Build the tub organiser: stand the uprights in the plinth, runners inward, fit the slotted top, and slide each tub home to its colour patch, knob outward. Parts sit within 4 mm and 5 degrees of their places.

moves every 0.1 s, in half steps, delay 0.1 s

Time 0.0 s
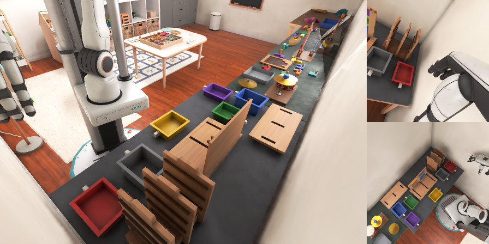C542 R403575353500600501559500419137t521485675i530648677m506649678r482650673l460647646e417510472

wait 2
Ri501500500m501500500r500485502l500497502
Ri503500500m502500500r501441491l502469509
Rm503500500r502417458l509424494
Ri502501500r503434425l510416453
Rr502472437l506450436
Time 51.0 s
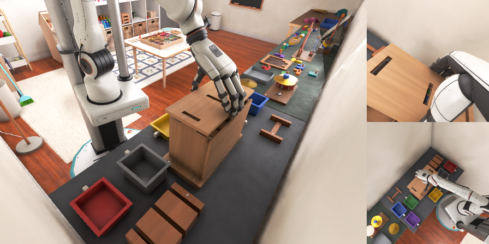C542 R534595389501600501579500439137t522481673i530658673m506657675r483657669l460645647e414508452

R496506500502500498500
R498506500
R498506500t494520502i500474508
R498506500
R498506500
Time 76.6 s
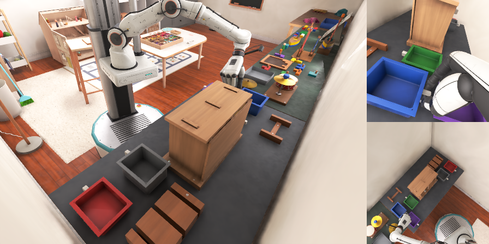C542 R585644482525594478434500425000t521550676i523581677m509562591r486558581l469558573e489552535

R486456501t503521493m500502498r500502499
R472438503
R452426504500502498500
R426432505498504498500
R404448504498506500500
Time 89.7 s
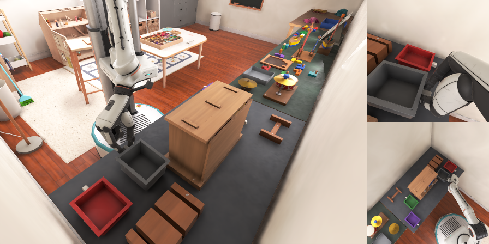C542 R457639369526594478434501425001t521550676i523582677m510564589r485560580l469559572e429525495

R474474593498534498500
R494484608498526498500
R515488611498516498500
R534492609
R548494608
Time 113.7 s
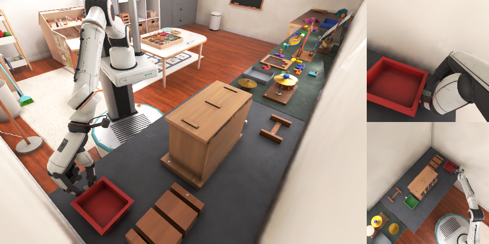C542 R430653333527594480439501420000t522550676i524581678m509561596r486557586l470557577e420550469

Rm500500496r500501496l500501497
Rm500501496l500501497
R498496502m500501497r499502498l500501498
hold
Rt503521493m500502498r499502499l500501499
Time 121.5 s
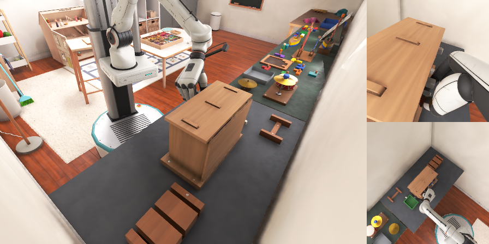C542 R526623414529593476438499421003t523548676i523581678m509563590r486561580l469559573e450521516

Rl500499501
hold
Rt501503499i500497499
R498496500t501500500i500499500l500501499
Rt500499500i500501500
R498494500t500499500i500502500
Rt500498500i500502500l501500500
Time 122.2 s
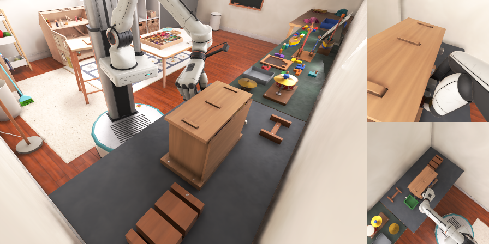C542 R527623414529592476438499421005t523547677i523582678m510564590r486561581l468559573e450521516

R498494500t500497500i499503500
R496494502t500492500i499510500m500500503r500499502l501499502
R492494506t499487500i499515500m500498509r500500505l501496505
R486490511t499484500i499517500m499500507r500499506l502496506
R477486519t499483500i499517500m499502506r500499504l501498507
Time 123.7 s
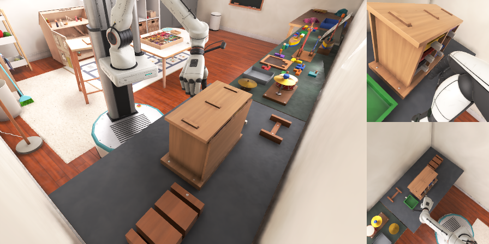C542 R531631443519598493468500405071t521503677i521629678m509562605r486558593l469555584e446517525

R574522539501470516500
R581520525501466514500
R582514505502464512500
R581508483502462510500
R577504467502462506500
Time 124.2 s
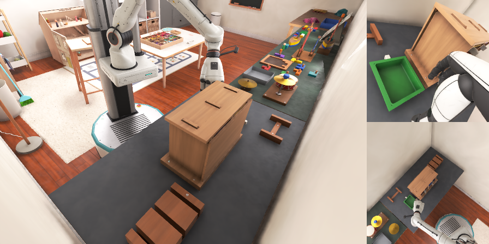C542 R553638452503600498501498400071t521503677i521629678m509562605r486557593l469555584e463527522

R568504457502466502500
R556508458502470500500
R539514470502478500500
R523512481500488498500
hold
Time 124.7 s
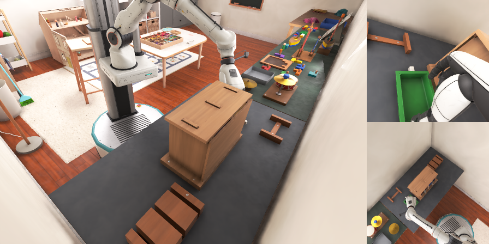C542 R568641445498600501527502404071t521503677i521629678m509562605r486557593l469555584e470535516

hold
hold
hold
hold
hold
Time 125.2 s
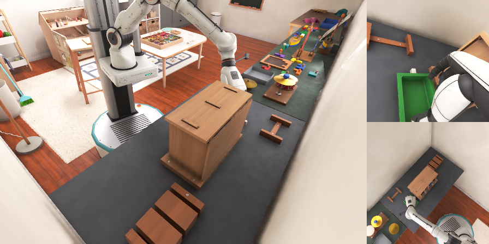C542 R570642443499600501528501404071t521503677i521629678m509562605r486557593l469555584e470535516

hold
R498496500
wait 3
R496520500500498500500
R496540502
R496550504502502500500
R496538506500506500500
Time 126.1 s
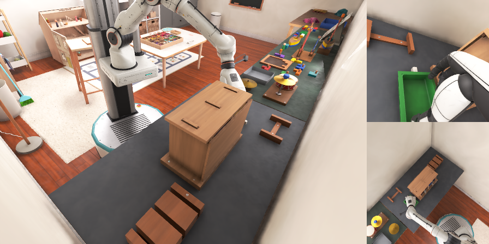C542 R569646443499600501529501404071t521503677i521629678m509562605r486557593l469555584e471537515

R488520509500516500500
R481506517500526500500
R479498523498536500500t500502500i500499500
R475498529500544500500t500506500i500495500m500500496r500500496l501501497
R473498533500548502500m500499495l501501496
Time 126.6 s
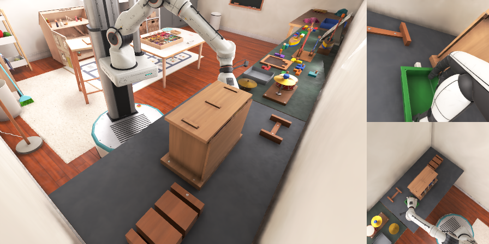C542 R566652448500600501506501400069t521505677i521628678m509562605r486557593l469555584e474539517

R471496531500548502500t500504500i500496500m500500495r500500496
R473498533500548502500t500500501i500499500m500500495r500500496l501501497
R473498531502548502500t500498500i500502500l500501497
R473500533502550502500t500497500m500501498r499501498
R471498533502550502500i500503500m500500501r499501500l500500501
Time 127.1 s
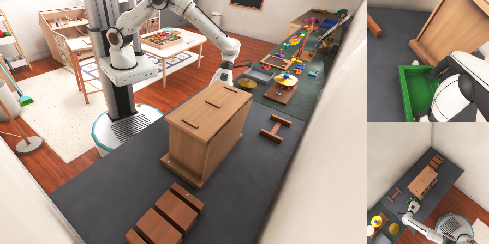C542 R559652455500600501466501406063t521509677i521624678m509562597r486558587l470557579e478541520

R471498533502550502500t500498500m500500502r500500502
R471498533502550502500i500502500m500500503r500500503l501499502
R473498531502548502500t500498500m500500503l501499502
R473500533502550502500r500500502
R471498533502550502500m500500502l500500501
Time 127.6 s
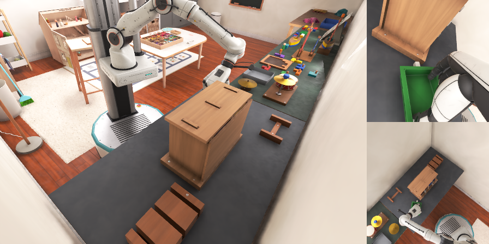C542 R552651463500600500428501431067t521506677i522627679m509562600r486558589l470556580e482546521

R471498531502548502500t500503500i500497500m500500499r500500499
R475498527502544502500t500505500i500495500m500500496r500501496l500501497
R479498525504538502500t500498499i500503499m500500504r500500503l500500503
R483490519504528500500r500498504l500500502
R488478509502516500500i500505500
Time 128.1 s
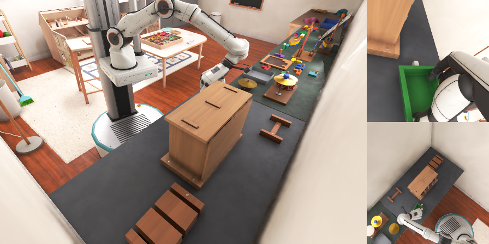C542 R546651471500600500406500467063t521508677i522624678m509562600r486558589l469557581e484550519

R492464504502508500500r500500502l501499502
R496460502l501499502
R498472500
hold
hold
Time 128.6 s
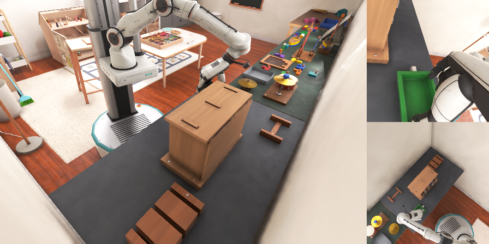C542 R544644472500600501403500475070t521504676i522630678m509562605r486557594l470556584e482547519

hold
R488480494498486494500t500505501i500498500
R481464485499470486500t500510501i500493500
R471460477501456480500t500513500i500489500
R467470473501448476500i500489500
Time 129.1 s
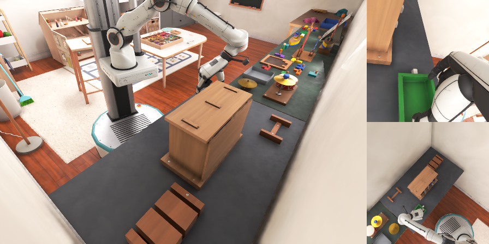C542 R542640470506600502408507461060t521511677i522624678m509562605r486557594l470556585e473535521

R467474471503444474500t500509500i500489500
R469476471505444476500t500509500i500489500
R471480471507444478500t500509500i500488500
R473482471507442480500t500508500i500495500
R475482473507440484500t500502500i500495500
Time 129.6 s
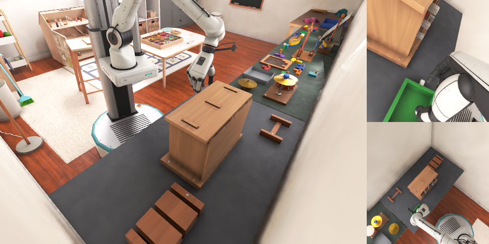C542 R537635463523596514440525424038t521525677i522607678m509562605r486557594l470556585e454520524

R479484473507440486500t500503500
R485484475504440488500i500496499
R487486477502440488500t500506499i500493499m500500496r500500496l500501497
R489488480500440488500t500501500i499500500m500500501r499500500l501500500
R491490482498440490500m500500502r500500501l500500501
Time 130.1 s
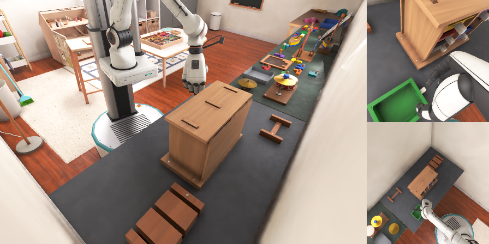C542 R532631458521592533493536407029t521531677i522600678m509562604r486557593l470556584e441515524

R493494484496444490500
R493498484492446488500
R491504488489450486500
R490508490487458483500
R490510490487462481500
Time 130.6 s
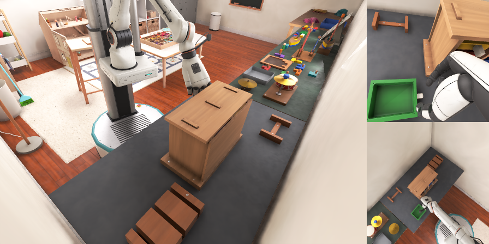C542 R530630454511592537544529415030t521531677i521603678m509562606r486557594l469556585e437515520

R490512492487468481500
R492516494489472482500
R492518496489476482500
R496524498491478482500
R500538502493478484500
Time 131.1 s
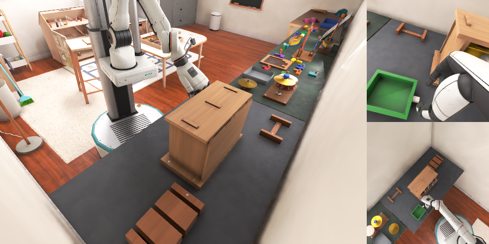C542 R528634451515594530571511430030t521531677i521603678m509562606r486557594l469556585e435515518

R502542506494484488500
R502526504496492492500
hold
hold
hold
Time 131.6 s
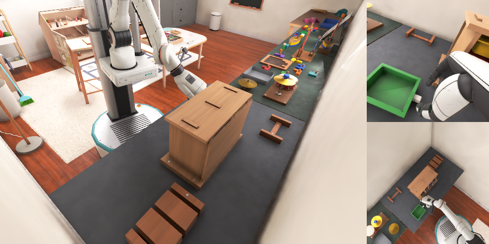C542 R529642451520594527580501439030t521531677i521603678m509562606r486557594l469556585e437517513

hold
hold
R500498502
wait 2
R498498502
hold
R500506504
R504522510502500500500
R505536514t500505500i500495500
R507538514t500511500i500489500
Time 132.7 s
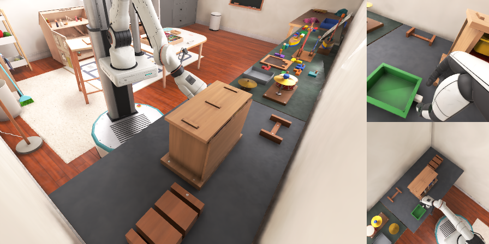C542 R530645453520594529579502439030t521531677i521603678m509562606r486557594l469556585e439518512

R506534512t500512500i500487500
R504528510t500511500i501487500
R502520506t500511500i501487500
Rt500509500i501494500
Rt500504500i501495500
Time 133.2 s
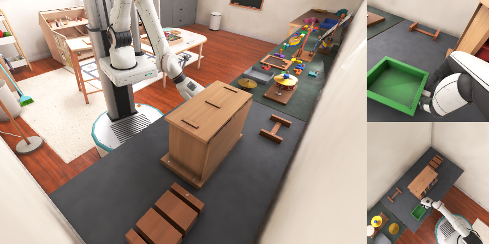C542 R531653455520594529579502439005t521547677i522585679m509562606r486557594l469556585e442520509

R498498502t500505498i501492498m500500499r500500499l501500499
Rt501512495i502483494m500500496r500500496l501500496
Rt502521492i504477491m500499495
Rm500500495r500500496l501501496
Rt502522493m500500495r500500496l501501496
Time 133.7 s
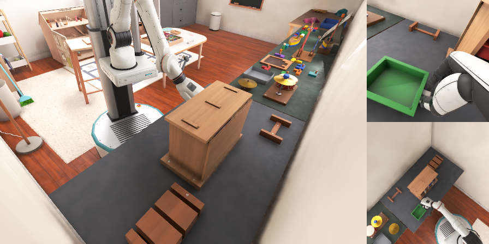C542 R531653455520594529579501439001t521549676i523581678m509562602r486557590l470556581e442521509

Ri503479492m500500496r500500496
Rm500500496r500501496l500501497
Rm500500496r499501496l500501497
Rt503522493m500500496r499501496l500501497
R500496500m500500496l500501497
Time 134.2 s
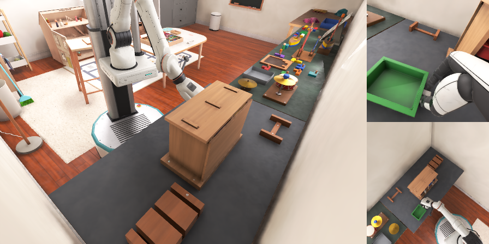C542 R531653455520594529579501439000t521550676i523581678m509562595r486557583l470558575e442521509

R500490500m500500496r500502498
R498478502
R494458502500502500500m500502498r500502499l500501499
R490434500500504500500
R484414495500508500500m500501499r499502499
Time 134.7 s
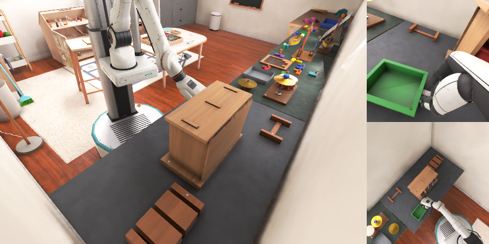C542 R531649455520594528579501439001t521550676i523581678m509563590r486559581l469559573e440519512

R472398495500514500500
R458392492502520500500
R446392490502526500500
R436398487502532500500
R428404487502536500500
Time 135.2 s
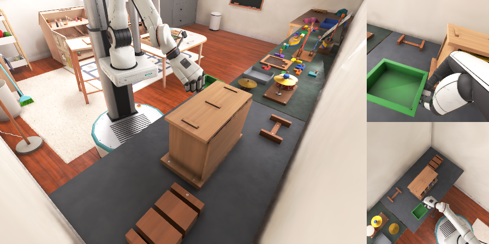C542 R522620453526593524566501425002t521550676i523581678m509564589r485561580l469560572e422509532

R421410485502540500500
R413420482502544500500
R407434476502548500500
R403456468502550502500
R403484462500550502500
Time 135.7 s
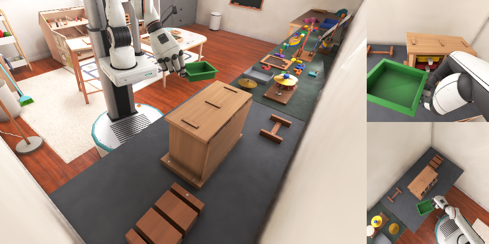C542 R503600448535593514535501406002t521550676i523581678m509564589r485561580l469560572e410508549

R410514456500548500500
R412540450500546500500
R414556444500544502500
R422558443500544502500
R426558441500542500500
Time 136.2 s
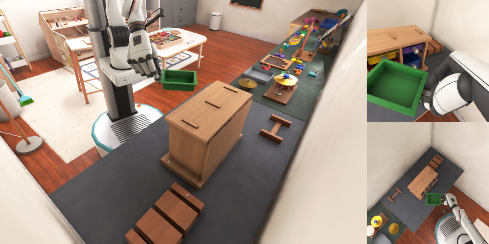C542 R479605434539592498492501400002t521550676i523581678m509564589r485561580l469560572e408509555

R436554441498538500500
R448552440498536500500
R464542438496530500500t504522493
R490528446498522502500
R508516458498514502500
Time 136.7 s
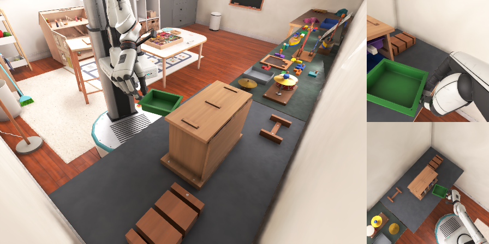C542 R465619418538591485460502408002t521550676i523581678m509564589r485561580l469560572e414508541

R511504476
hold
hold
hold
hold
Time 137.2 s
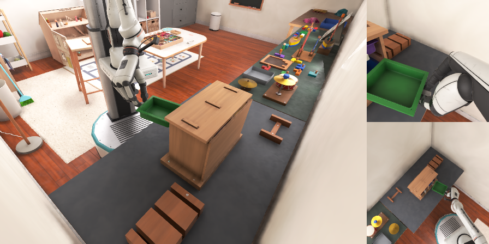C542 R466621412536592482455501411002t521550676i523581678m509564589r485561580l469560572e417509535

hold
R514502489500500500500
R529502475502500502500
R529502475
R521498481500502500500
